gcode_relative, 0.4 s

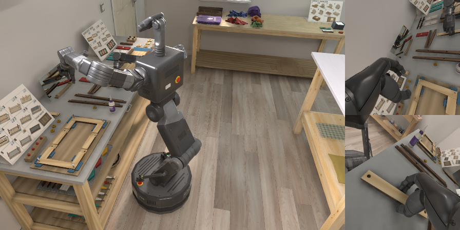R 508 -101 17, 0 0 -100, -50 87 0, 38, tips 15 20 124, 24 73 125, 7 73 125, -10 40 66, -21 39 60. L 333 396 361, 0 -1 -100, -95 30 0, 46, tips 15 -16 124, 24 -77 125, 6 -77 125, -10 -40 66, -22 -39 60. Base. Camera -892 1105 1119, 46 -64 -62, -81 -59 1

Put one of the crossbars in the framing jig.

T1 G91 G1 X0.0 Y0.0 Z0.0 A0.0 B0.0 C0.0 S25.3
T1 M100 (thumb) 0.1 4.4 0.0
T1 M100 (index) 0.0 -5.1 0.0
T1 M100 (middle) 0.0 -5.6 0.0
T2 G91 G1 X0.0 Y0.0 Z0.0 A0.0 B0.0 C0.0 S46.0
